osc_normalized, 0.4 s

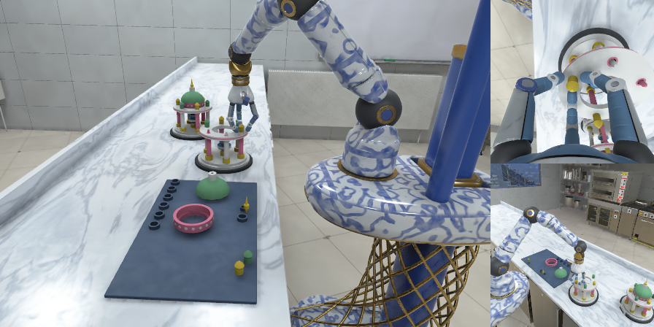R 420 -269 143, -4 -1 -100, 95 -30 -3, 30, tips 0 -23 147, 20 12 147, -20 11 147. Base. Camera 389 849 509, 1 -91 -41, -100 -2 2

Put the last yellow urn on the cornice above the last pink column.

[0.000, 0.124, 0.235, 0.000, 0.000, 0.014, 0.58, 0.000, 0.000, 0.000, 0.000, 0.000, 0.000, 0.001, -0.001, -0.006, 0.000, 0.000, 0.000]
